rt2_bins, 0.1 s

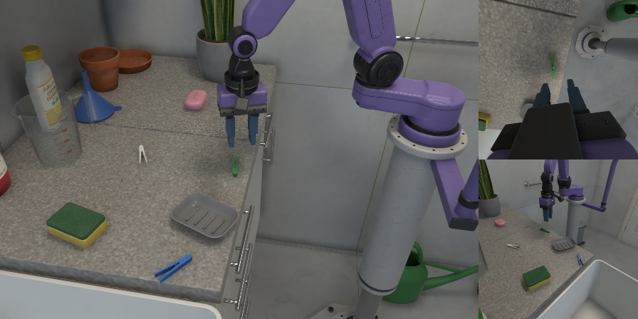R 399 94 94, -1 0 -100, -94 -34 1, 36. Camera 276 827 611, 13 -78 -61, -98 -18 1

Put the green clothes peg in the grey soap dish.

0 131 128 120 128 127 119 158
